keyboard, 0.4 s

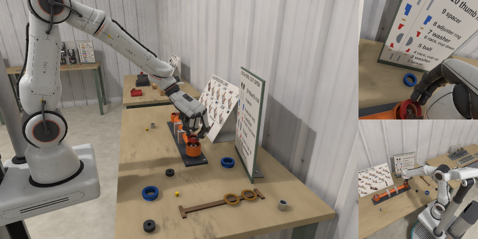R 50 419 863, 1 100 4, 89 1 -46, 28, tips 22 41 176, 33 89 177, 8 93 178, -15 61 79, -31 60 72. Base. Camera 549, -1 38 93, 100 3 0

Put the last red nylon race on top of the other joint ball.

> f19 x15
